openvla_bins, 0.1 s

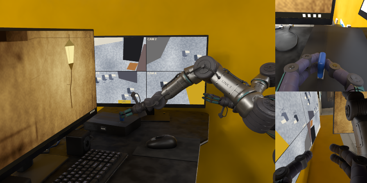R 279 17 1142, -92 -31 24, -31 21 -93, 22, tips 0 -17 96, 8 16 97, -8 16 97. L -63 95 1146, -86 36 37, 33 -16 93, 2, tips 0 7 95, 8 -5 97, -8 -6 96. Camera 413, -1 -98 -21

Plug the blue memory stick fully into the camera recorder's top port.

128 128 128 128 128 128 69 128 128 128 128 128 128 128 128 128 128 128 128 128 128 128 0 128 128 128 128 128 128 128 128 128
